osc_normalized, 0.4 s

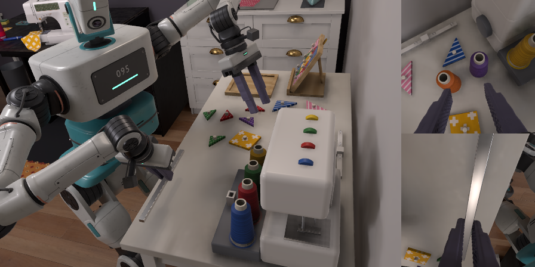R 345 -100 89, -15 47 -87, -95 -31 0, 13. L 470 199 181, 42 -3 -91, -7 -100 0, 53. Base. Camera 900 -585 703, -53 63 -56, 80 59 -11

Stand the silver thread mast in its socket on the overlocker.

[0.080, 0.024, 0.255, -0.090, -0.175, 0.142, 1.00, 0.000, 0.000, 0.000, 0.000, 0.000, 0.000, 0.18, 0.000, 0.000, 0.000]
